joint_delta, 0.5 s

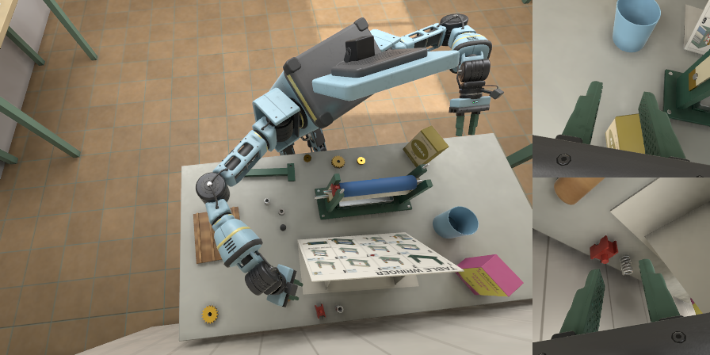R joints 122 82 -95 82 -68 64 -38, 540 -536 1003, 47 34 -82, -55 83 3, 34. L joints 133 81 -87 131 -94 57 25, 479 283 1126, 66 -38 -64, -50 -87 0, 36. Torso joints 420. Base. Camera 473 -591 1962, -31 21 -93, 59 81 -2

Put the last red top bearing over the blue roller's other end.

R454372413329701346315500 L505500504500505505500500 T497 B500500500
